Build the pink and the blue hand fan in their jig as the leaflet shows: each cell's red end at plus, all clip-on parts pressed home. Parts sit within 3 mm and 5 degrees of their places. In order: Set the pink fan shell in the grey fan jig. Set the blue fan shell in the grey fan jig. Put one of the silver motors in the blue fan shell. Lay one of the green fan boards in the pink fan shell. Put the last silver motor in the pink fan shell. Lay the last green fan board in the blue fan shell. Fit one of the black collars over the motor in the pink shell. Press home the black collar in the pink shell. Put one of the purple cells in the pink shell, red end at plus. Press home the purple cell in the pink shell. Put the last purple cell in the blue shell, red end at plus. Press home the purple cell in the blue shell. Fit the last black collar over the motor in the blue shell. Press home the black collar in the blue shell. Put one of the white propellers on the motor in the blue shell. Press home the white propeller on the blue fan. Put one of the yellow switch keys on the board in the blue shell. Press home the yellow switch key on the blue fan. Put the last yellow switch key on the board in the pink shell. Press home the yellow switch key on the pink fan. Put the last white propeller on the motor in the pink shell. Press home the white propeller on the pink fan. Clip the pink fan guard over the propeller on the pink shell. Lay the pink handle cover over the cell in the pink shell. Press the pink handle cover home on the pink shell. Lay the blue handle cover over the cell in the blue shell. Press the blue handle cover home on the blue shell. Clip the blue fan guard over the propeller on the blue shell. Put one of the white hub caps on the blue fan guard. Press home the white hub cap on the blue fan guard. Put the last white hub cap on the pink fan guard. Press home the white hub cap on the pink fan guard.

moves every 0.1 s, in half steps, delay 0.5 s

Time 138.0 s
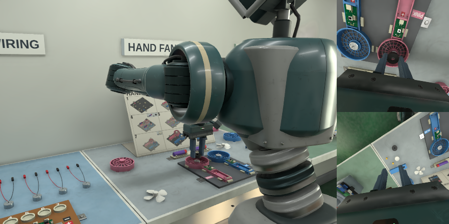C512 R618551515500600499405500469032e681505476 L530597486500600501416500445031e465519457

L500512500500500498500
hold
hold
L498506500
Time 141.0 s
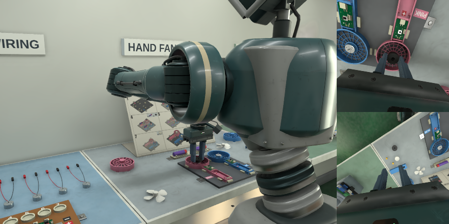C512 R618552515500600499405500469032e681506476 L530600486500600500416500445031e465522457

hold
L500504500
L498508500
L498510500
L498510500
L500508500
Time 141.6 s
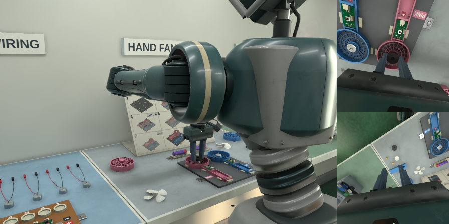C512 R618551515500600499405500469032e681505476 L530599486500600500416500445031e465521457

hold
L500502500
hold
hold
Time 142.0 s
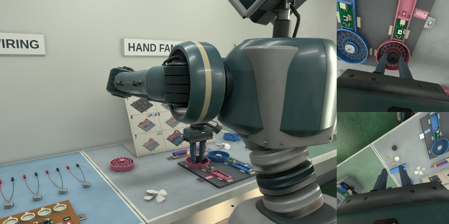C512 R618551515500600499405500469032e681505476 L530601486500600500416500445031e465522457

L500502498500500500510
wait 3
L500492502
L502480502
L502478500498500500500
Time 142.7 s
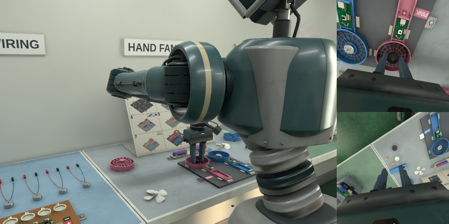C512 R618551515500600499405500469032e681505476 L530601486500600501416501445031e465523457

Le504486504
L500498500
hold
hold
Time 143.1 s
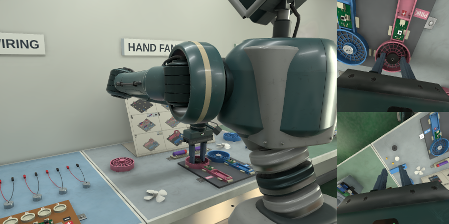C512 R618551515500600499405500469032e681505476 L530601486500600500416500445041e465522457

L500500500500500500471
hold
hold
hold
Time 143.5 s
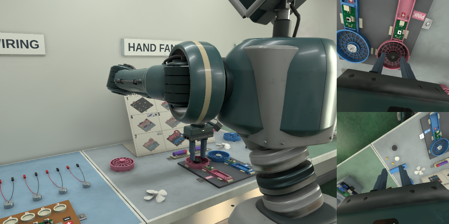C512 R618551515500600499405500469032e681505476 L530598486500600500416500445041e465520457

hold
hold
L500504500
L500510500
L500518500
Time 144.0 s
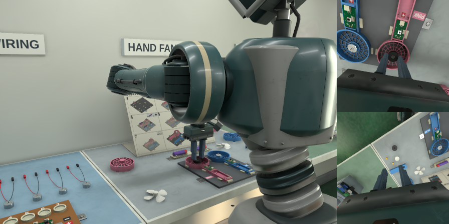C512 R618551515500600499405500469032e681505476 L530598486500600500416500445022e465520457

L500522500
L500526500
L498534500500500500500
L498536500
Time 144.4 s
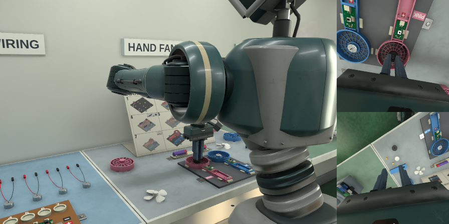C512 R618551515500600499405500469032e681505476 L530599486500600500416500445012e465520457

hold
hold
L500510500
L500488500
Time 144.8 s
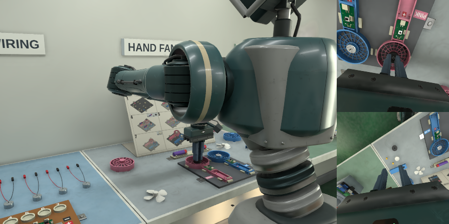C512 R618551515500600500405500469032e681505476 L530600486500600500416500445012e466521457

L500484500
hold
hold
hold
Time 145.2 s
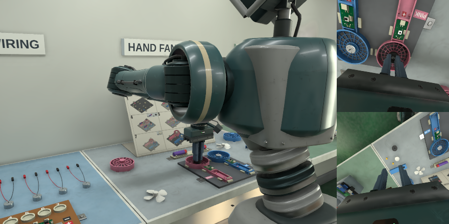C512 R618551515500600500405500469032e681505476 L530600486500600500416500445012e466521457

R482508499500504500500 L500478500
R460516499500508500500 L500454498500502500500
R436524499498514500500 L498428500500504500500
R420530498498522498500 L496410498500506500500e491448493
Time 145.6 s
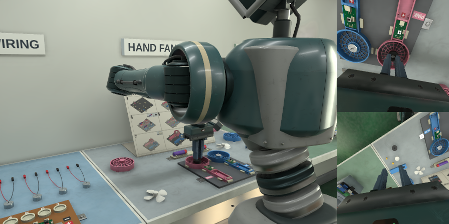C512 R618551515500600499405500469032e682505476 L530598486500600500416500445012e465520457

R410534499498528500500 L490398497500506500500e485438485
R404536497496534500500 L479394493498508500500
R402536497496538500500 L465398489498510500500
R400534497496540502500 L447406484500510500500
